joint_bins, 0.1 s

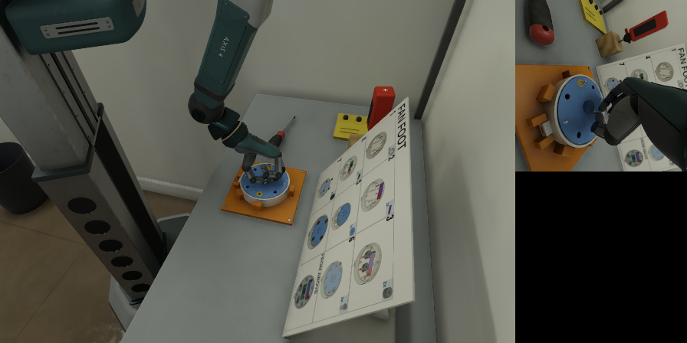R joints 32 83 124 -69 -35, 347 -190 52, -4 -38 -92, 100 -9 0, 0, tips 17 35 106, 19 55 108, 7 43 70. Torso joints 856. Base. Camera 248 -704 632, 11 69 -71, 98 -21 -5

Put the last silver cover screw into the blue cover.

129 128 128 128 128 0 128 128 128 128 128 128 128 128 128 128 128 128 128
